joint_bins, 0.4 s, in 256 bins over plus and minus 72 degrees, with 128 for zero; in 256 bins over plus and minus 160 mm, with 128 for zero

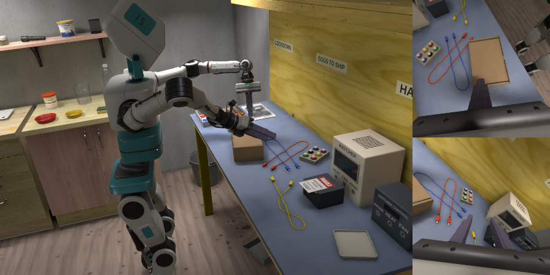R joints 131 40 -146 123 -154 48 78, 596 -214 212, 85 5 -52, 36 -79 50, 52. L joints 93 29 -91 52 -65 85 -75, 602 169 165, -5 -40 -91, -99 13 -1, 0. Torso joints 393. Base. Camera 243 -1508 859, 6 90 -43, 99 -11 -9

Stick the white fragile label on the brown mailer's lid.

128 149 127 110 141 99 63 103 127 125 129 119 130 131 122 0 128 128 128 128
